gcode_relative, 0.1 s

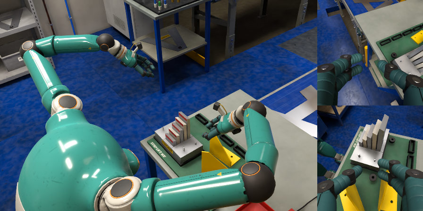R 471 -66 186, -22 65 -73, 94 34 2, 26, tips 0 -22 145, 12 21 147, -12 21 147. L 465 316 252, 62 -34 -71, -48 -88 -1, 25, tips 0 22 145, 12 -21 147, -12 -21 146. Base. Camera -90 -722 1038, 37 67 -64, 84 -54 -8

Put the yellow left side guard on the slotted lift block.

T1 G91 G1 X1.0 Y-14.5 Z-0.9 A0.3 B0.0 C2.8 S26.4
T2 G91 G1 X0.0 Y0.0 Z0.0 A0.0 B0.0 C0.0 S26.1
